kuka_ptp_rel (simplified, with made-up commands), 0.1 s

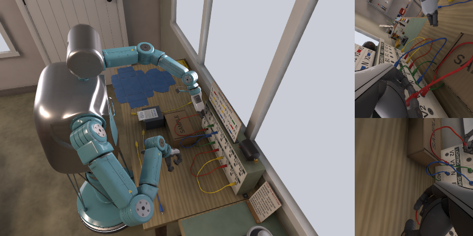R joints 40 55 -60 134 22 -84 18, 402 -242 822, 11 -48 -87, 76 61 -24, 13, tips 18 27 107, 17 67 108, 6 44 74. L joints 97 15 -104 64 114 -40 -56, 614 1 897, 27 1 -96, -2 100 0, 1, tips 15 -35 105, 18 -58 108, 7 -45 63. Torso joints 273. Base. Camera 216 -792 1800, 22 65 -73, 96 -28 3

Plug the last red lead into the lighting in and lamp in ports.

R: PTP_REL {A1 0.02, A2 -0.02, A3 0.00, A4 -0.06, A5 0.03, A6 0.02, A7 -0.03}
L: PTP_REL {A1 -0.05, A2 -0.18, A3 0.30, A4 -0.63, A5 0.22, A6 -0.42, A7 -0.46}
L: GRIP(0.2)
